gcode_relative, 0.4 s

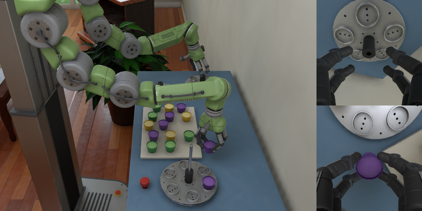R 609 -137 98, 0 0 -100, -92 40 0, 25, tips 19 -20 146, 18 21 146, -18 21 147, -18 -20 146. L 571 460 91, 30 17 -94, -49 87 0, 54, tips 19 35 147, 18 -35 147, -18 -34 147, -18 34 147. Base. Camera 518 -1054 919, -9 81 -58, 99 12 0

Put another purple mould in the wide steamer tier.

T1 G91 G1 X24.9 Y-92.2 Z1.0 A0.0 B0.0 C0.0 S10.5
T2 G91 G1 X0.0 Y0.0 Z0.0 A0.0 B0.0 C0.0 S53.5
